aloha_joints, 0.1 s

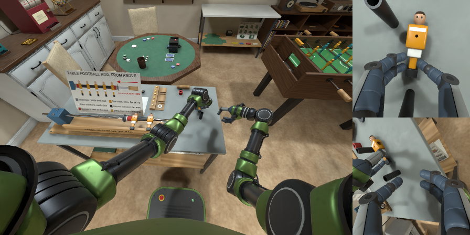R joints 24 13 99 70 -88 111, 599 -263 874, 33 43 -84, -44 -72 -54, 33, tips 0 -25 145, 12 24 147, -12 24 147. L joints -30 45 47 19 -60 112, 715 -131 808, 33 16 -93, 10 -99 -13, 18, tips 0 19 146, 12 -17 147, -12 -16 147. Torso joints 548. Base. Camera 106 3 1543, 57 4 -82, 6 -100 0
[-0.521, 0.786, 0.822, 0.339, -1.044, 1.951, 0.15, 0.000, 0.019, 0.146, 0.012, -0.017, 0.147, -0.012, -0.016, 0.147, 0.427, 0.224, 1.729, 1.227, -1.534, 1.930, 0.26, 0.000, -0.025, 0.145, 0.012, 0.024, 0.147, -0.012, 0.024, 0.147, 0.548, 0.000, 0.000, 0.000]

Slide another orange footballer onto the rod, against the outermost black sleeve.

[-0.521, 0.786, 0.823, 0.339, -1.046, 1.952, 0.01, 0.000, 0.003, 0.139, 0.012, -0.005, 0.143, -0.012, -0.007, 0.143, 0.427, 0.224, 1.729, 1.227, -1.534, 1.930, 0.26, 0.000, -0.025, 0.145, 0.012, 0.024, 0.147, -0.012, 0.025, 0.147, 0.548, 0.000, 0.000, 0.000]
